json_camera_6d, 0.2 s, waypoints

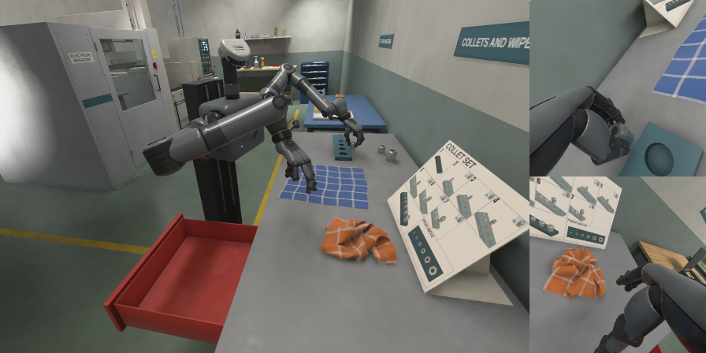R 109 14 779, 6 89 46, 53 36 -77, 96, tips 17 -13 122, 29 106 123, 6 107 125, -13 40 67. L 480 -178 1320, 9 89 45, -77 -23 60, 23, tips 17 -28 123, 25 -67 125, 6 -66 124, -14 -42 57. Base. Camera 1430, -5 -88 -48
{"right": {"position": [0.109, 0.014, 0.779], "rotation": [0.845, -0.292, 0.448, 0.531, 0.356, -0.769], "gripper": 0.096, "thumb": [0.017, -0.013, 0.122], "index": [0.029, 0.106, 0.123], "middle": [0.006, 0.107, 0.125], "ring": [-0.013, 0.040, 0.067]}, "left": {"position": [0.480, -0.178, 1.320], "rotation": [-0.636, 0.398, -0.661, -0.767, -0.229, 0.600], "gripper": 0.023, "thumb": [0.017, -0.028, 0.123], "index": [0.025, -0.067, 0.125], "middle": [0.006, -0.066, 0.124], "ring": [-0.014, -0.042, 0.057]}, "base": [0.000, 0.000, 0.000]}

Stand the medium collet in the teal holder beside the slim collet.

{"right": {"position": [0.110, 0.015, 0.779], "rotation": [0.845, -0.292, 0.448, 0.531, 0.356, -0.769], "gripper": 0.096, "thumb": [0.017, -0.013, 0.122], "index": [0.029, 0.106, 0.124], "middle": [0.006, 0.107, 0.125], "ring": [-0.013, 0.040, 0.067]}, "left": {"position": [0.468, -0.207, 1.366], "rotation": [-0.682, 0.384, -0.623, -0.727, -0.263, 0.634], "gripper": 0.008, "thumb": [0.019, -0.047, 0.117], "index": [0.024, -0.056, 0.122], "middle": [0.006, -0.056, 0.120], "ring": [-0.013, -0.042, 0.058]}, "base": [0.000, 0.000, 0.000]}
